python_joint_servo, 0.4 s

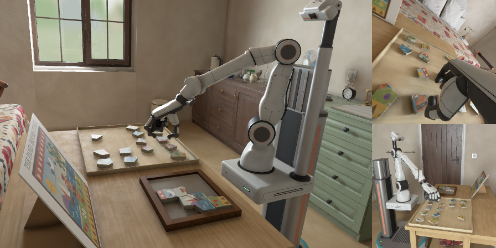R joints 36 -15 136 14 26 -35, 451 -220 49, 2 -1 -100, 92 -40 2, 29, tips 23 31 155, 23 102 157, 9 62 106, -14 57 94, -30 55 84. Torso joints 324. Base. Camera 931 988 529, -42 -86 -30, -90 43 7
arm.servo_j([0.626, -0.265, 2.381, 0.238, 0.458, -0.619])
arm.gripper.move(0.029)
arm.move_thumb(0.023, 0.031, 0.155)
arm.move_index(0.023, 0.102, 0.157)
arm.move_middle(0.009, 0.062, 0.106)
arm.move_ring(-0.014, 0.057, 0.094)
arm.move_little(-0.030, 0.055, 0.084)
torso.move(0.324)
base.move(0.000, 0.000, 0.000)

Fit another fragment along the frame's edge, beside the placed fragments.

arm.servo_j([0.830, -0.171, 2.333, 0.598, 0.587, -1.291])
arm.move_middle(0.009, 0.062, 0.105)
arm.move_little(-0.030, 0.055, 0.085)
